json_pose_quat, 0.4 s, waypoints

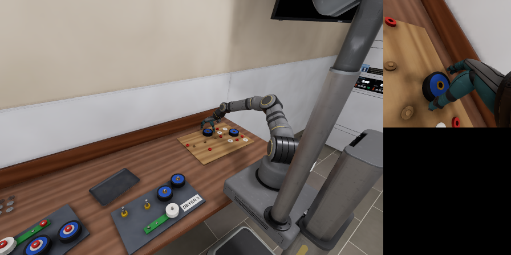R 627 -106 876, 0 0 -100, 91 41 0, 81, tips 13 -10 103, 18 89 104, 3 89 106. Base. Camera -183 633 1540, 69 -51 -51, -58 -81 3
{"arm": {"position": [0.627, -0.106, 0.876], "rotation": [0.000, 0.541, 0.841, -0.002], "gripper": 0.081, "thumb": [0.013, -0.010, 0.103], "index": [0.018, 0.089, 0.104], "middle": [0.003, 0.089, 0.106]}, "base": [0.000, 0.000, 0.000]}

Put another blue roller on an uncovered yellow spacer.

{"arm": {"position": [0.628, -0.107, 0.869], "rotation": [0.002, 0.543, 0.840, -0.002], "thumb": [0.013, -0.005, 0.104], "index": [0.018, 0.086, 0.105], "middle": [0.003, 0.087, 0.106]}}
